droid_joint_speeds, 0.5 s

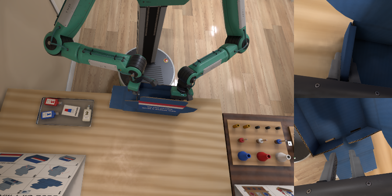R joints 44 40 -62 118 51 -98 -2, 486 -171 962, 10 -1 -99, 91 -40 10, 24. L joints 36 25 -65 102 19 -77 53, 576 54 882, 48 -11 -87, -21 -98 1, 9. Torso joints 780. Base. Camera 821 -217 1791, -32 11 -94, 13 99 7

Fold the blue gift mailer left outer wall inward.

[-0.74, 0.34, 0.11, 0.50, -1.11, 0.30, 1.46, 1.00, 0.00, 0.00, 0.00, 0.00, 0.00, 0.00, 0.00, 1.00, 0.000, 0.000, 0.000, 0.000]
